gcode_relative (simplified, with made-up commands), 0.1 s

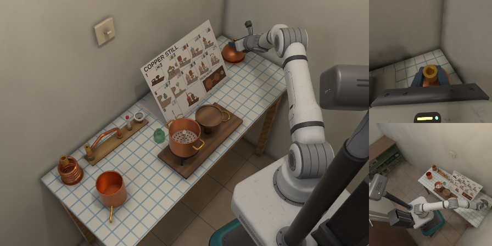R 828 -308 89, 82 1 -57, 0 -100 -1, 31. Base. Camera -214 616 1258, 51 -31 -80, -52 -85 0

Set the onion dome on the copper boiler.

G91 G1 X0.0 Y0.0 Z0.0 A0.0 B0.0 C0.0 S24.9
